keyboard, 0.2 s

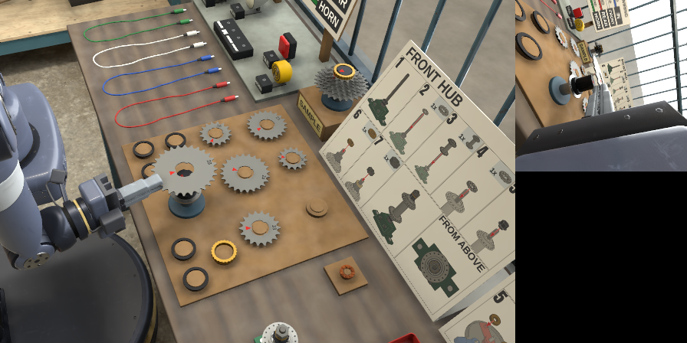R -133 722 557, 82 -1 57, -1 -100 0, 2. Base. Camera 828, 5 77 63, 100 -7 0

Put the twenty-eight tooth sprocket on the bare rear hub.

> a1 f4 x2
